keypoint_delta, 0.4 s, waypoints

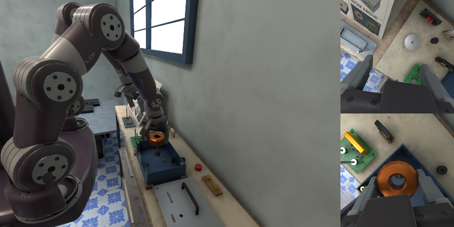R -39 384 649, 6 94 35, 98 0 -19, 76. L -168 329 880, 22 95 22, 72 -1 -69, 94. Base. Camera 1336, 2 38 93, 100 -5 0

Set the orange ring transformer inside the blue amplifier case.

R500532499511500499490500503 L499500500501499500501499500 B500500500
